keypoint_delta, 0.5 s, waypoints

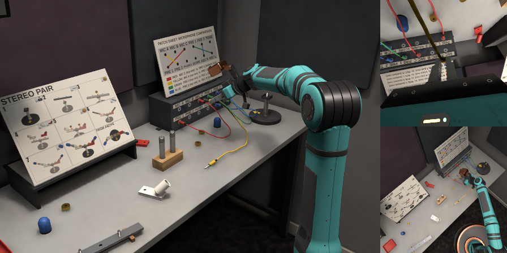R 102 600 1461, -68 60 43, -54 -1 -84, 12. Base. Camera 790, 0 45 90, 100 0 0

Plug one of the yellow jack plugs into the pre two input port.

R452604572513502509522503533 B500500500
